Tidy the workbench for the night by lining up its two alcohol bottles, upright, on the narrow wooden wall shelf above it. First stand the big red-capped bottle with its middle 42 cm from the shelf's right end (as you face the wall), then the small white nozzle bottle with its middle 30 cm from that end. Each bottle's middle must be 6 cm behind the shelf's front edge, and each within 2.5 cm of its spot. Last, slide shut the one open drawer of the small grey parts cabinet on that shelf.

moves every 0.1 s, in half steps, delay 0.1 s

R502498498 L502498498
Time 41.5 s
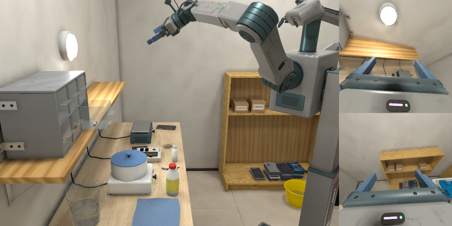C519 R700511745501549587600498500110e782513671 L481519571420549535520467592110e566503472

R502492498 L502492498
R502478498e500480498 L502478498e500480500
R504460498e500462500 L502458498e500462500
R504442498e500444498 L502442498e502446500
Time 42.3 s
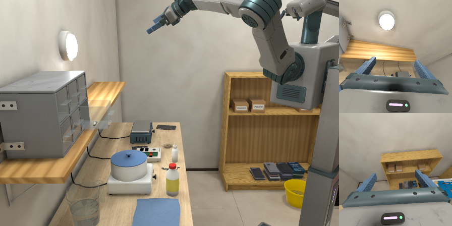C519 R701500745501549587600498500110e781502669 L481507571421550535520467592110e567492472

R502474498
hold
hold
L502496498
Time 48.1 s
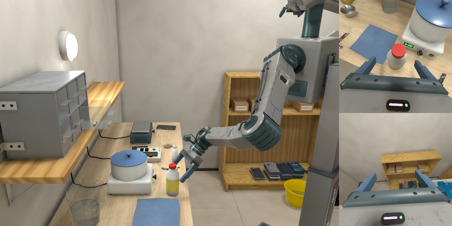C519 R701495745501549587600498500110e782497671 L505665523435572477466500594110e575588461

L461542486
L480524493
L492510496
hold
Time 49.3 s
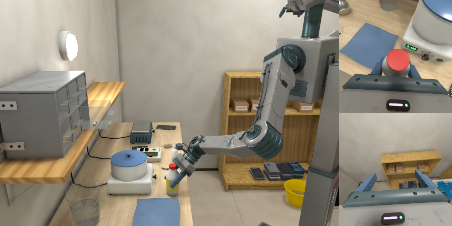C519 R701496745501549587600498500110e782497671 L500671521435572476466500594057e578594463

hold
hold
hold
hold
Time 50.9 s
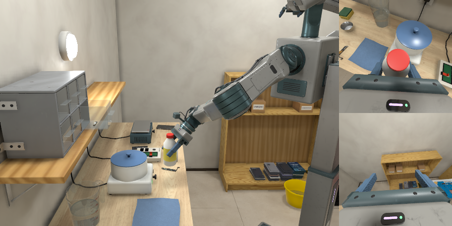C519 R700496745501549587600498500110e782497671 L497638535434572478468500595057e550562466

L474388583500512502500
L460390580500514502500
L445392577500516502500
L431398571498514502500
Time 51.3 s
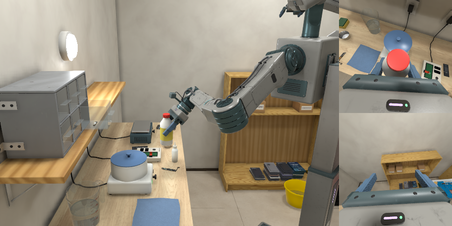C519 R701495745501549587600498500110e782497671 L492619549433572482474500596057e550575471

L419402568498514504500
L409408560498514504500
L400412555498514504500
L398414551500512502500
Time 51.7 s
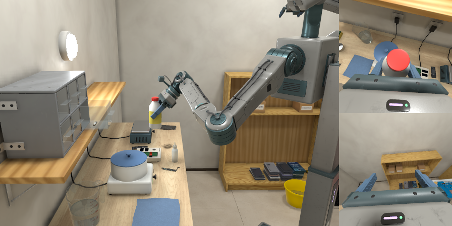C519 R700496745501549587600498500110e782497671 L478604560431571486482501598057e547592485

L398414549500512502500
L400412551500514502500
L402412553500514502500
L404410556502514500500
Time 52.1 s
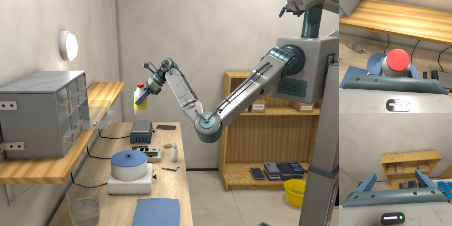C519 R700495745501549587600498500110e782497671 L460590569430571491489501599057e539599505

L409408560502512500500
L411406562502512500500
L411410564502514500500
L403424562502514500500
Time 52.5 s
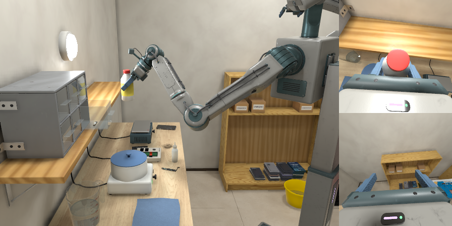C519 R700495745501549587600498500110e782498671 L445576579431572497496500600057e530597529

L393446559502514500500
L386482549502512500500
L388514537
L405538520500506502500
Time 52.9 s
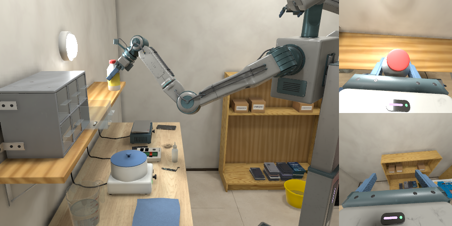C519 R701496745501549587600498500110e782498671 L427568589431573503504499600057e523587548

L424546507
L450542498
L468532495
L486518495
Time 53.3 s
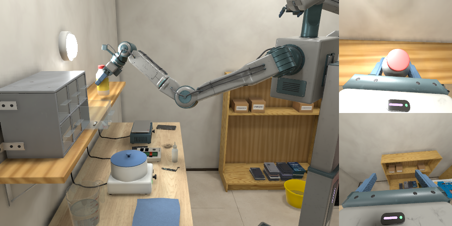C519 R700495745501549587600498500110e782498671 L414575592431572505507500600057e522582555

hold
hold
L502498496
L502498496
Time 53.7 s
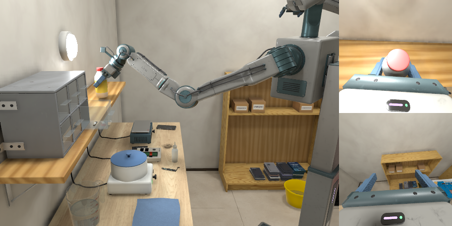C519 R700495745501549587600498500110e782498671 L413577591431572505506499600057e522582555

hold
hold
hold
L504494496
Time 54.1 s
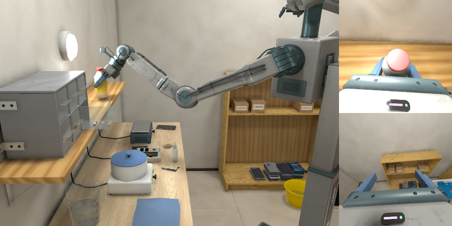C519 R700495745501549587600498500110e782498671 L412577591431572505506499600057e522582555

hold
hold
L504496498
hold
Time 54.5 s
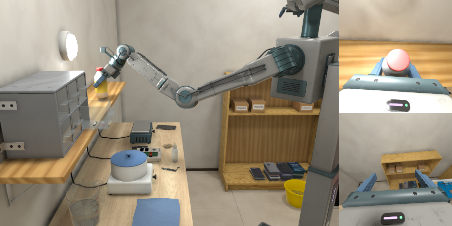C519 R700495745501549587600498500110e782498671 L413577591431572505506499600057e522582555

hold
L504500498
L504504498
L504508498
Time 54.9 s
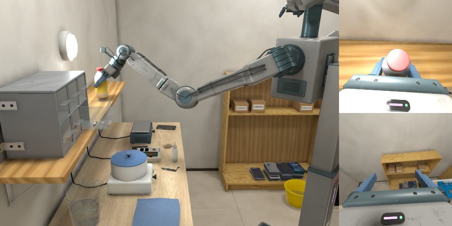C519 R700495745501549587600498500110e782498671 L413577591431572505506499600057e522583554

L502510498
L502510498
L502510498
L504510498
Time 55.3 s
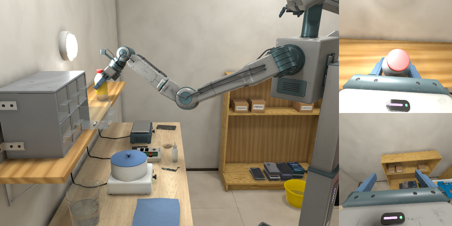C519 R700495745501549587600498500110e782498671 L413580591431572505506500600057e522584554

L504510498
L504510498
L502496498
L502496498
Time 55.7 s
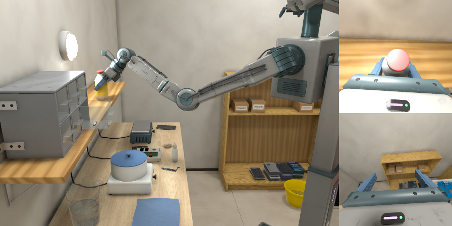C519 R701496745501549587600498500110e782498671 L413581591430572505506500600057e522585554

hold
hold
hold
hold
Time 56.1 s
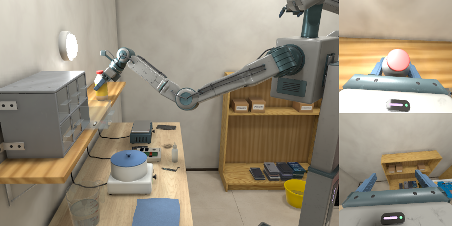C519 R700496745501549587600498500110e782498671 L413581591431572505506500600057e522584554

L504496498500500500536
hold
hold
hold
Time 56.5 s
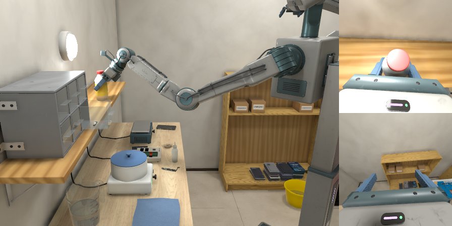C519 R700495745501549587600498500110e782498671 L413581591431572505506500600058e522584554

hold
hold
hold
hold
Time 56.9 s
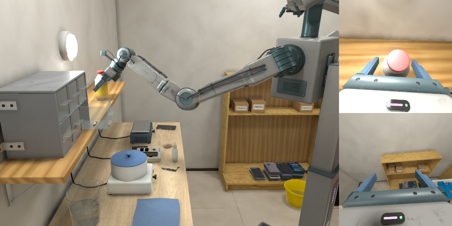C519 R701496745501549587600498500110e782498671 L413580591431572505506500600093e522584554

L514488497
L532480499
L560470497
L586470500
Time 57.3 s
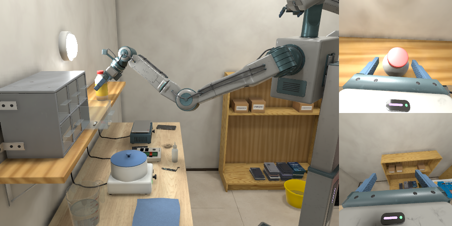C519 R700496745501549587600498500110e782498671 L417578591431572505506500600093e523586552

L610484503496502500500
L627508508494504498497
L629540512490506496500
L623566514490506494500
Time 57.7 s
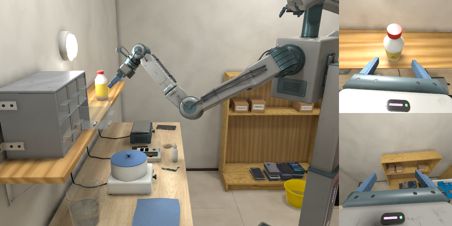C519 R701495745501549587600498500110e782498671 L436578592431572504508502600093e528596546

L613590515490506494500
L603604515490506494494
L597612512492508494500
L595614510492508494500
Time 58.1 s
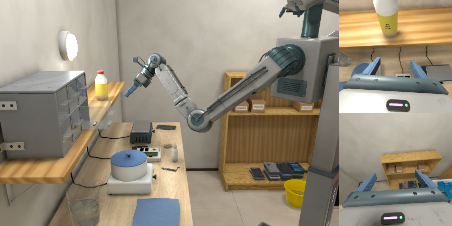C519 R701496745501549587600498500110e782498671 L451592595433574502511507599084e535606543

L594612504494508494500
L598610502494508496500
L600604497496508498500
L606602495496508498500
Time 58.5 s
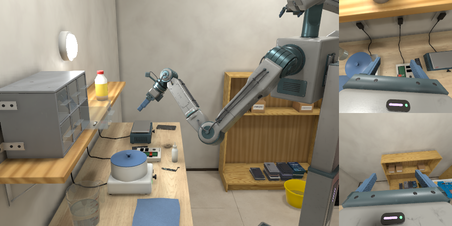C519 R701496745501549587600498500110e782498671 L467611596434575502516511598084e547619537

L608594491500508500500
L612590491502510502500
L612590489504510504500
L612592491506512502500
